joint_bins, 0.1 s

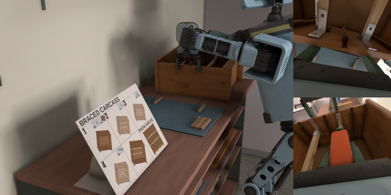R joints 95 23 -69 28 -43 95 -97, 624 -182 173, -17 91 -39, 98 18 0, 42. L joints 120 11 -101 78 -77 84 -14, 522 19 175, -1 0 -100, -98 -19 1, 110. Torso joints 466. Base. Camera -386 1723 750, 54 -76 -36, -82 -57 -2

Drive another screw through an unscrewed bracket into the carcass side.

128 129 128 133 128 125 131 74 128 128 128 128 128 128 128 255 128 128 128 128
